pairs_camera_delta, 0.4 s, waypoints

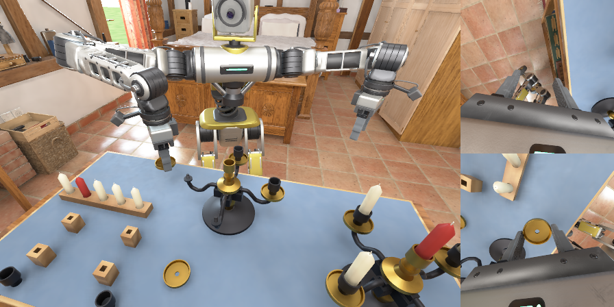R -179 17 589, -2 81 59, -43 -54 72, 55. L 391 -69 653, -1 81 59, -67 43 -60, 67. Base. Camera 488, 1 -81 -59

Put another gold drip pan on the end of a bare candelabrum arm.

R: position x=+49 y=-9 z=-50 rotation rx=-0.2 ry=+0.1 rz=-0.1 grip=-10 | L: position x=+0 y=+0 z=+0 | base forward=+0 left=+0 turn_left=+0.0
